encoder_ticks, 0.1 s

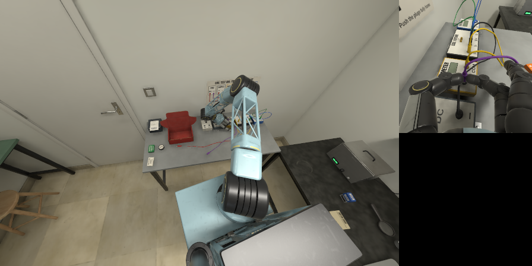R joints 31 77 29 88 76 -79 63, 720 -363 72, -7 -83 -55, -100 7 1, 4, tips 0 -16 159, 30 93 177, 0 11 161, -30 93 177. Torso joints 682. Camera 10 178 1025, 56 -20 -80, -34 -94 0
2406,2919,2376,3046,2914,1151,2763,4,0,-16,159,30,93,177,0,11,161,-30,93,177,682

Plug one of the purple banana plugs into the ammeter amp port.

2419,2916,2387,3050,2923,1170,2750,0,0,-6,153,30,93,177,0,-4,152,-30,93,177,682
